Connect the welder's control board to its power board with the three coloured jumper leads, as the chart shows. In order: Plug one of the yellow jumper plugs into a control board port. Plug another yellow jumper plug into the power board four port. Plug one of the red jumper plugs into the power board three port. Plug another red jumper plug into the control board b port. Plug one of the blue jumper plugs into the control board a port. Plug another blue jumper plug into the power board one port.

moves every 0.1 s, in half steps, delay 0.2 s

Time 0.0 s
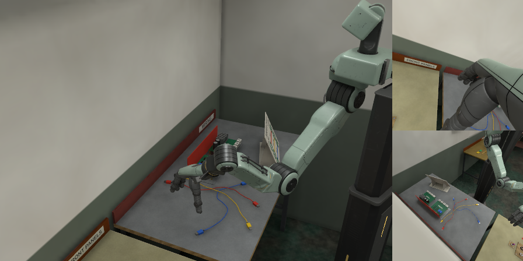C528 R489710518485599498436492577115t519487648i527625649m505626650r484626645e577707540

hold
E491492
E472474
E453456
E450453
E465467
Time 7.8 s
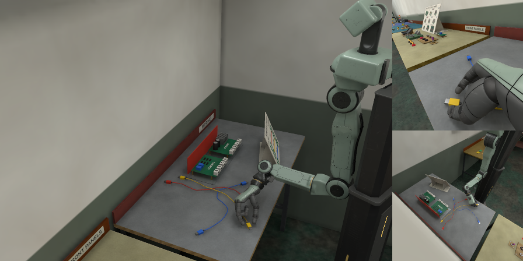C528 R556796583510576436401500484018t519530649i520582650m508552590r487548579e651745581

R500506500
R500506500
R500508500
R500508500
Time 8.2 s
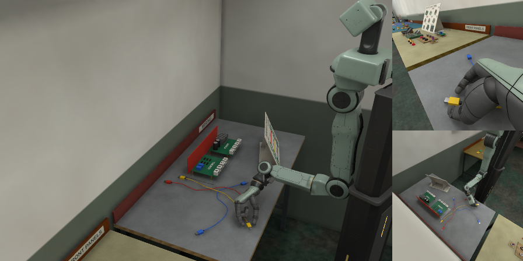C528 R556798583510576436401500484018t519530649i520582650m508552590r487548579e651745582

R500500500
hold
hold
hold
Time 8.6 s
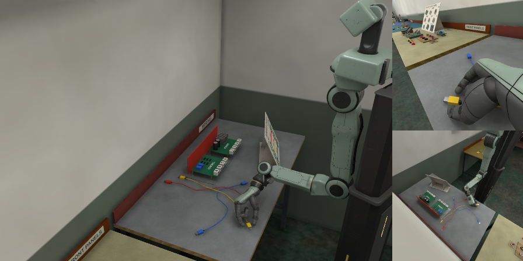C528 R556798583510576436401500484018t520530648i520582650m508552590r487548579e651745582

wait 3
R500498497t500502500i500497500
Rt500505500i500494500
Ri500494500
Rt500504500i501494500
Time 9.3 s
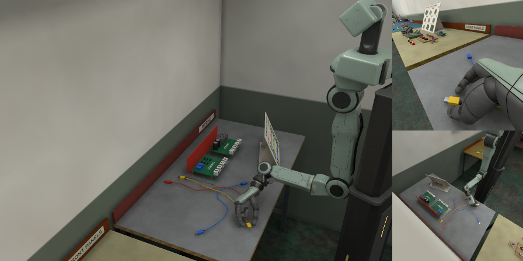C528 R556798583510576436401500484017t520531648i520582650m508552590r487548579e651745582

Rt500503500i501494500
Rt500503500i501494500
Rt500503500i501494500
Rt500504500i501494500
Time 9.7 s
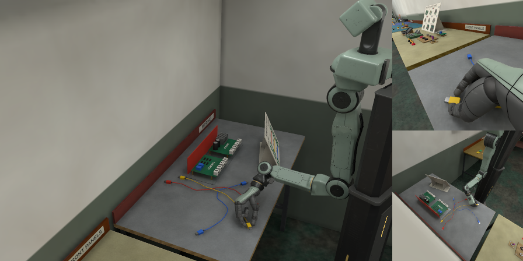C528 R556798583510576436401500484008t520536648i521574651m508552590r487548579e651745581

Rt500501500i500497499m500500499
Rt500505498i500494497m500500497r500500498
Rt500509497i501490496m500499496r500500496
Rt501510497i502491497m500500496
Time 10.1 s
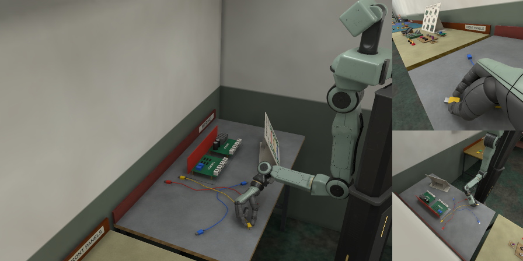C528 R556798583510576436401500484005t520537649i522570651m508552590r487548579e651745582

Rm500500496r500500496
Rm500500496r500500497
Rm500500496r500500497
Rm500500496r500501497
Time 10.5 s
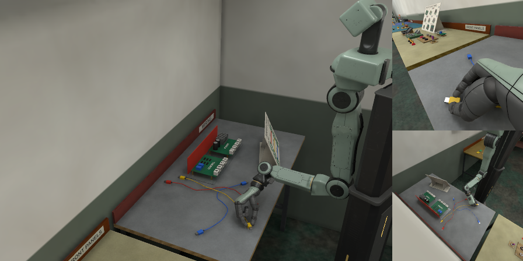C528 R556798583510576436401500484003t520538648i522569650m508552585r487548575e651745581

hold
R500498500m500500496r500501497
R500486500
R500470500m500501497r500501497
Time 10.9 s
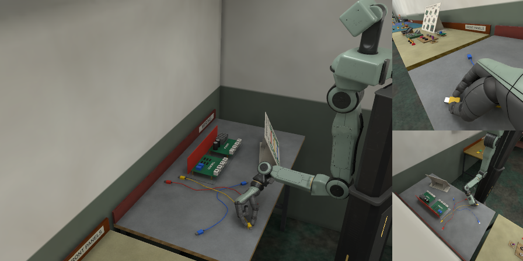C528 R556798583510576436401500484003t520538648i522569650m508552580r487549571e651745581

R500452500
R500436500
R500420500m500501499r500501499
R500408500
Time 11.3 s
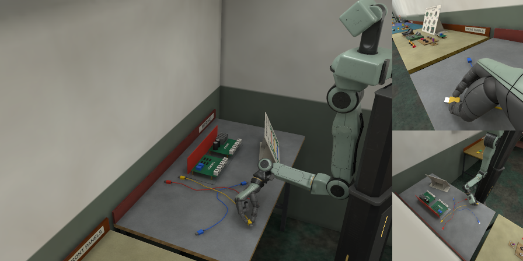C528 R556792583510577437401500485004t520538648i522569650m508553576r487550568e652745581

R498402501499502498500
R497400503496506498500
R490400506493512498500
R481402511490514498500
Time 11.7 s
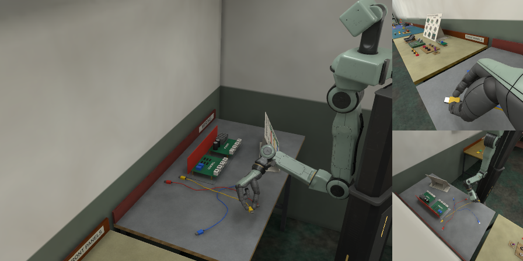C528 R556772583509577437401500486004t520538648i522569650m508554576r487551567e651745581

R469406519490516498500
R458412525492518499500
R449422530490518501500
R442430533489518499500
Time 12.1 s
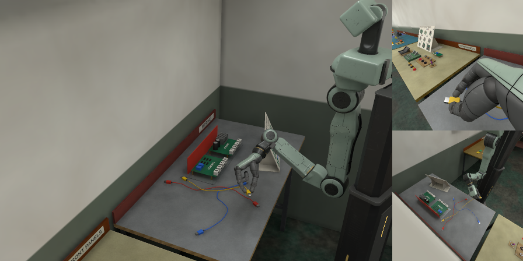C528 R552750585503573432400501497004t520538648i522569650m508554576r487551567e645746585

R434434537490520501500t502509498i500492498
R430438538490522501500
R432440537490522501500
R433440538491522502500
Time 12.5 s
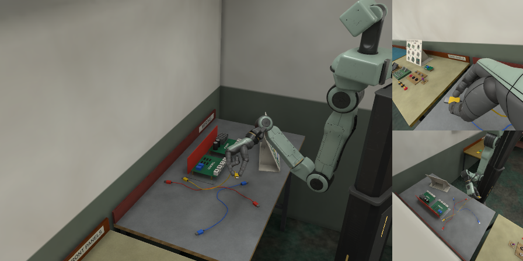C528 R539733593493568427401501511004t520538648i522569650m508554576r487551567e632745594

R431442540491522502500
R431440540490522503500
R433440538491524505500
R433440535491524505500
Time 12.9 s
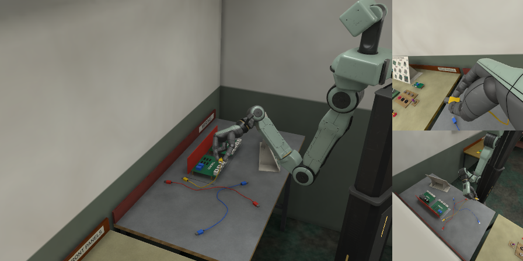C528 R522719601480562424404502527004t520538648i521570651m508554575r487551567e618742603

R432442537491524505500
R432440537491524505500
R432442537493522504500
R432442537493522504500
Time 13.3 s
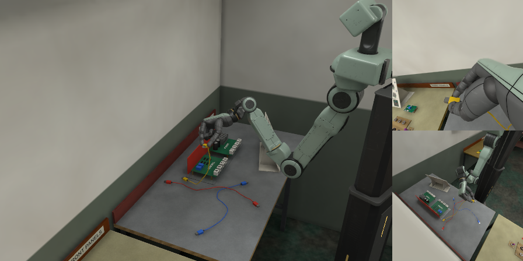C528 R506705610465556425410502543004t520538648i521570651m508554575r487551567e606737610

R432440537492522506500
R432440537492522506500
R432442537494522505500
R432442537494520505500
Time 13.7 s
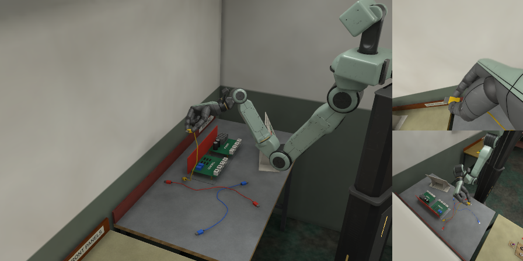C528 R490692618452550428418503557004t520538648i521570651m508554575r487551567e594730615

R436446533497518505500
R442452531497516505500
R451458526497514505500
R460464521498510504500
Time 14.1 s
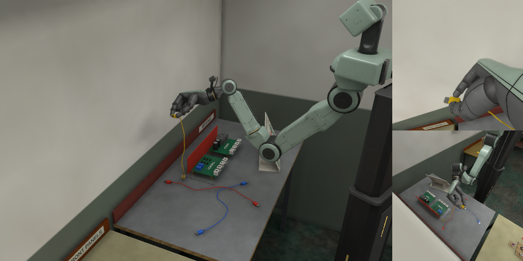C528 R475678626440545433427503568004t520538648i521570651m508554575r487551567e582721619

R470474517498508501500
R479482512498506501500
R490492506
hold
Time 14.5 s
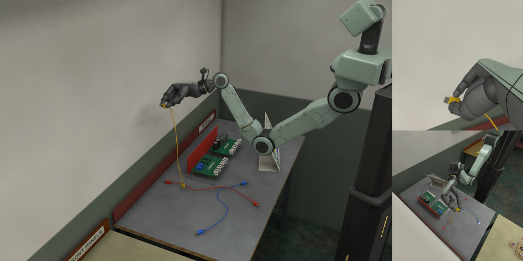C528 R465670632435542437432504573004t520538648i521570651m508554575r487551567e575714621

R500500500
hold
R500500500500502500500
hold
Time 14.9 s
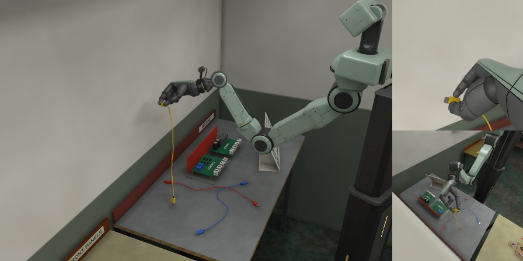C528 R463669632434541437433503574004t520538648i521570651m508554575r487551567e574713622

hold
R507508502
R517520504
R528536508
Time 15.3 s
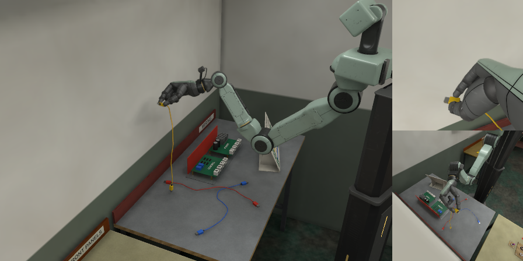C528 R463669632433541438433503574004t520538648i521570651m508554575r487551567e574713621

R539546512
R548562514
R555574516
R560580518
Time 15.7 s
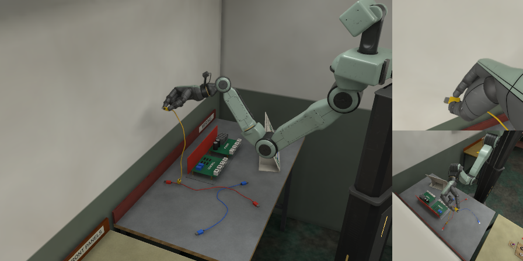C528 R469676634433541438433503575004t520538648i521570651m508554575r487551567e581719621

R562580518
R563582515502500499500
R563582515502506499500
R563582515502514496500
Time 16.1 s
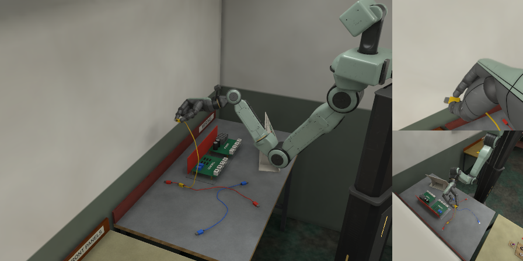C528 R482694638433541438434503575004t520538648i521570651m508554575r487551567e596731617

R564580514505522493500
R564578514506528492500
R563580512507530489500
R562580511507532489500
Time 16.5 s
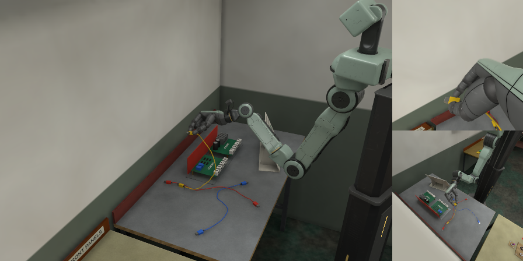C528 R497712642428544447442503581004t520538648i521570651m508554575r487551567e614740608

R562580511507534489500
R559578511505534488500
R559576511505534488500t500508498i501490497
R557574512504534489500
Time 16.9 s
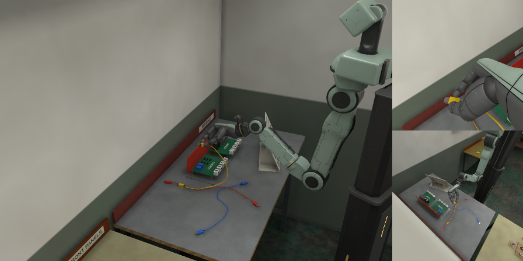C528 R511731646421552468464502593004t520538648i521570651m508554575r487551567e632745595

R557574518502536487500
R555570525501536486500
R555566532501536486500
R556562542501536486500
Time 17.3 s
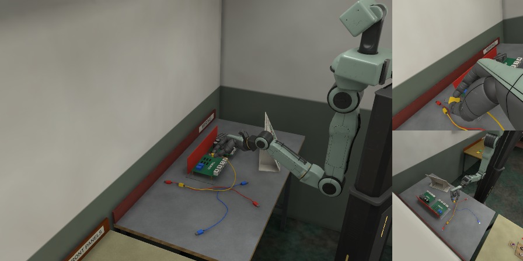C528 R524748650421560490490502599004t520538648i521569650m508554575r487551567e646746586

R554558551500536487500
R554552561500534487500
R554546570500534487500
R552540577497534487500
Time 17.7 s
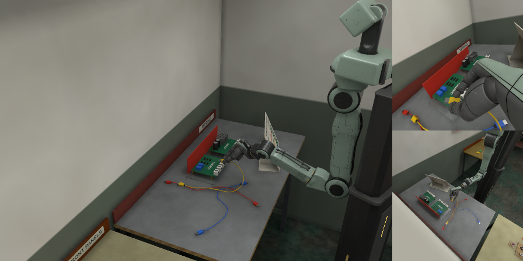C528 R537762660427568511516501599004t520538648i521569650m508554575r487551567e650745583

R550538578497532487500
R546536576498528491500
R541534573499524493500
R530532566498514494500
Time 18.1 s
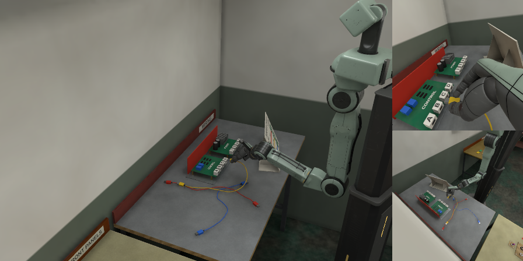C528 R549772676438574526540501592004t520538648i521569650m508554575r487551567e646746585

R516530557499506496500
R503524544
R493520532
R491512518
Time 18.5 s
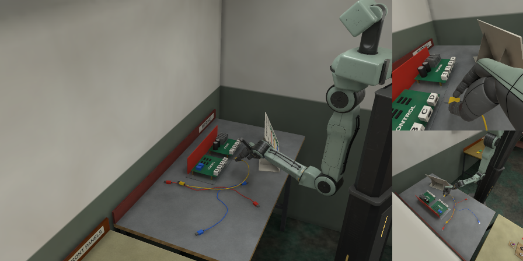C528 R557779691444577531549500587004t520538648i521569650m508554575r487551567e641746588

hold
hold
R500498500
hold
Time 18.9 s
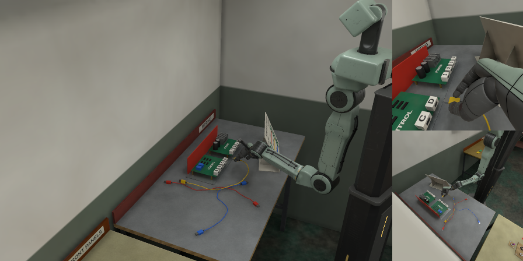C528 R556782695445577532550500587004t520538648i521569650m508554575r487551567e638746591

hold
hold
R493506504
R485512507
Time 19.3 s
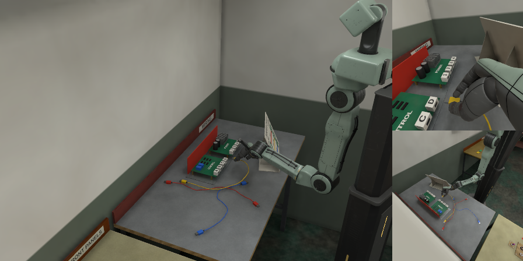C528 R556782695445577532550500587004t520538648i521569650m508554575r487551567e638746591

R484518509
R485524507500498500500
R490522503
R494516502
